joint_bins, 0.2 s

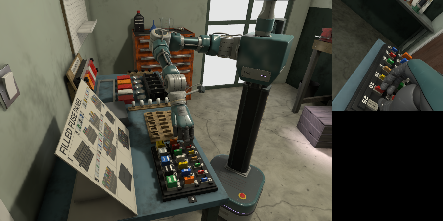R joints 101 48 -115 102 90 -31 6, 572 -79 59, 5 6 -100, 65 75 8, 14, tips 15 32 124, 23 61 125, 6 61 126, -10 41 66, -21 39 59. Torso joints 642. Camera 1115 226 556, -70 -51 -51, -59 81 0

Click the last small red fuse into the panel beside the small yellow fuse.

126 129 128 128 126 129 128 38 128 128 128 128 128 128 128 128 128 128 128 128 128 128 128 128
